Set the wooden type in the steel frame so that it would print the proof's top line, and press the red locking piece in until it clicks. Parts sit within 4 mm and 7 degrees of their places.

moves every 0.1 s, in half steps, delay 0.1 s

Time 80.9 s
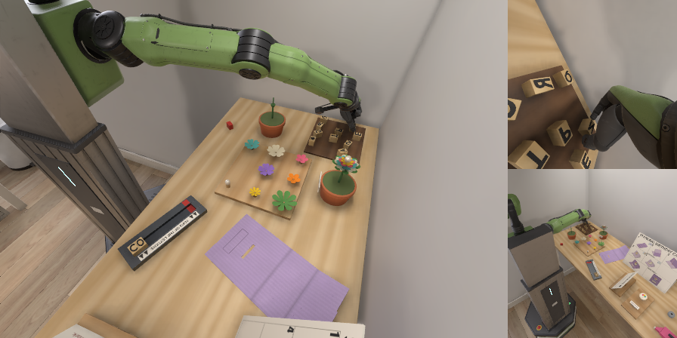C548 R589636425548587488524500597018t515523624i515570625m506543574r490540566e499561394

Rt500504500i500495500
Rt500504500i500495500
Ri500495500
Rt500499500i500499500
Rt500504499i500495499m500500499r500500499
Rt500507498i501493498m500500497r500500497
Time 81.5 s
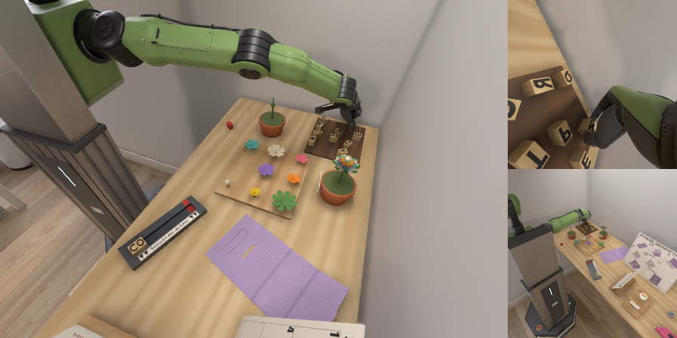C548 R589636425548587488524500597013t515527624i515566626m506543574r490540566e499561394

Ri501494498
Rt501508498i501493498m500500497r500500497
Rm500500497r500500497
Rm500500497r500500497
Rm500500497r500500497
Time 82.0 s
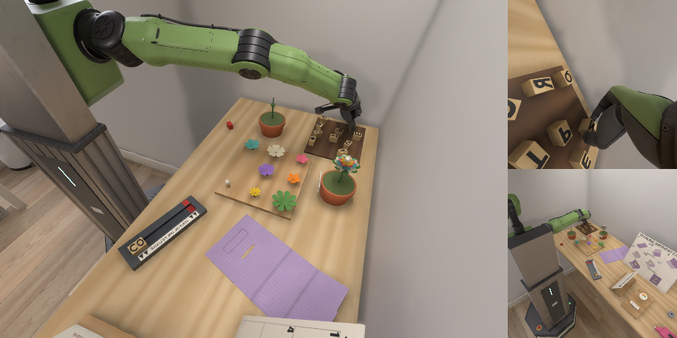C548 R589636425548587488524500597011t515528624i515565625m506544570r490540562e499561394

R498498499e499494497
R498490499m500500497r500501498e499486497
R500478500e501476498
R500466500e500468500
R500456500t500507499m500501499r500501499e499460502
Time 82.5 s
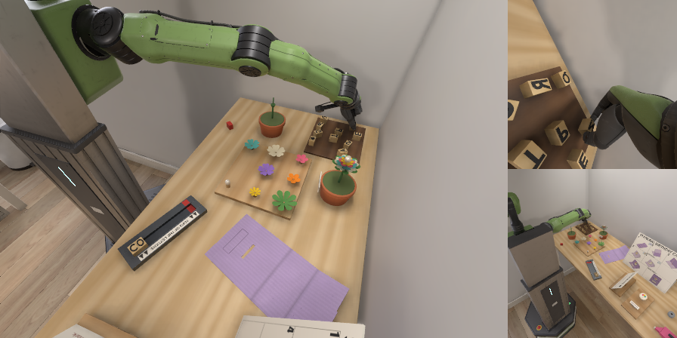C548 R589634425548587488525500597011t515528624i515565625m506544565r490541559e499558393

R497448501e501454503
R497450501e499454502
R496452499e500456500
R496452499e500456500
R498454499499502497500e500456500
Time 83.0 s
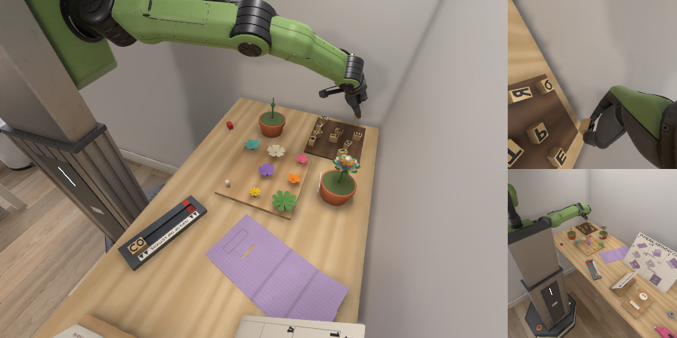C548 R589621425547587488524500597012t515528624i515565625m506545564r490542558e499546394

R497456501e500456500
R496454501e500456500
R496452501e500456500
R496452499e500456500
R496452501e500456500
